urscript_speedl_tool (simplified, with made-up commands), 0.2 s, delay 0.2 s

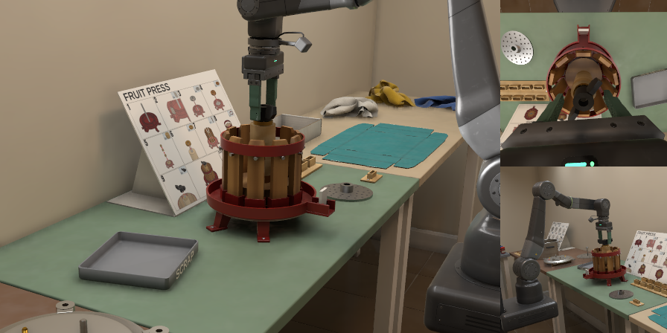R 34 296 1429, 0 100 0, -39 0 -92, 77. Base. Camera 542, 1 28 96, 100 -2 0

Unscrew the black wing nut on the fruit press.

speedl(in_tool([0.047, -0.036, -0.005, 0.00, 0.01, 0.17]), a=5)
rq_move(46)
set_base([0.000, 0.000, 0.00])
